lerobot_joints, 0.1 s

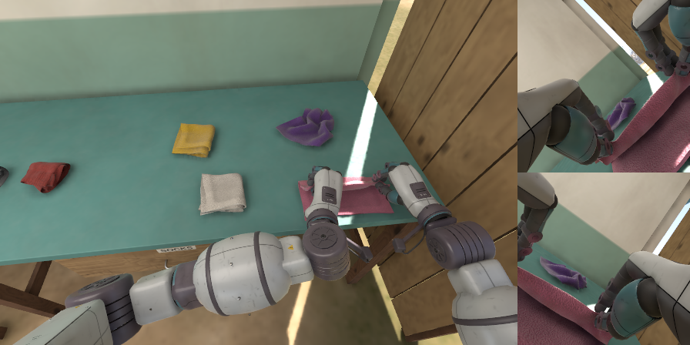R joints -5 29 14 126 21 -25 10, 572 -391 873, 64 0 -77, 77 5 64, 0, tips 21 47 153, 29 66 155, 6 64 155. L joints 53 12 -79 113 -38 -81 61, 574 -209 873, 63 0 -77, -74 29 -61, 0, tips 21 -48 154, 32 -66 156, 5 -64 155. Torso joints 492. Base. Head -6 52. Camera 184 -8 1451, 62 -6 -78, -10 -99 0
{"right_j1.pos": -4.8, "right_j2.pos": 29.2, "right_j3.pos": 13.8, "right_j4.pos": 126.0, "right_j5.pos": 21.1, "right_j6.pos": -25.0, "right_j7.pos": 10.0, "right_grip.pos": 0, "right_thumb_x.pos": 21.1, "right_thumb_y.pos": 46.7, "right_thumb_z.pos": 153.4, "right_index_x.pos": 29.2, "right_index_y.pos": 66.1, "right_index_z.pos": 155.5, "right_middle_x.pos": 5.9, "right_middle_y.pos": 63.9, "right_middle_z.pos": 155.1, "left_j1.pos": 52.7, "left_j2.pos": 12.2, "left_j3.pos": -78.8, "left_j4.pos": 112.7, "left_j5.pos": -38.0, "left_j6.pos": -80.8, "left_j7.pos": 61.1, "left_grip.pos": 0, "left_thumb_x.pos": 21.1, "left_thumb_y.pos": -47.6, "left_thumb_z.pos": 154.0, "left_index_x.pos": 31.9, "left_index_y.pos": -65.8, "left_index_z.pos": 155.8, "left_middle_x.pos": 4.9, "left_middle_y.pos": -63.7, "left_middle_z.pos": 154.9, "t1.pos": 491.5, "forward.pos": 0.0, "left.pos": 0.0, "turn_left.pos": 0.0, "pan.pos": -5.8, "tilt.pos": 51.6}

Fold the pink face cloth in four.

{"right_j1.pos": -6.7, "right_j2.pos": 27.6, "right_j3.pos": 13.5, "right_j4.pos": 124.6, "right_j5.pos": 20.0, "right_j6.pos": -18.5, "right_j7.pos": 8.6, "right_grip.pos": 0, "right_thumb_x.pos": 23.7, "right_thumb_y.pos": 68.0, "right_thumb_z.pos": 145.9, "right_index_x.pos": 28.8, "right_index_y.pos": 50.4, "right_index_z.pos": 149.2, "right_middle_x.pos": 6.5, "right_middle_y.pos": 56.5, "right_middle_z.pos": 151.3, "left_j1.pos": 51.6, "left_j2.pos": 12.6, "left_j3.pos": -80.9, "left_j4.pos": 111.4, "left_j5.pos": -43.3, "left_j6.pos": -79.8, "left_j7.pos": 63.5, "left_grip.pos": 0, "left_thumb_x.pos": 23.9, "left_thumb_y.pos": -70.6, "left_thumb_z.pos": 145.3, "left_index_x.pos": 29.3, "left_index_y.pos": -49.3, "left_index_z.pos": 149.1, "left_middle_x.pos": 5.9, "left_middle_y.pos": -56.4, "left_middle_z.pos": 151.4, "t1.pos": 491.6, "forward.pos": -0.1, "left.pos": 0.0, "turn_left.pos": 0.0, "pan.pos": -5.7, "tilt.pos": 51.6}
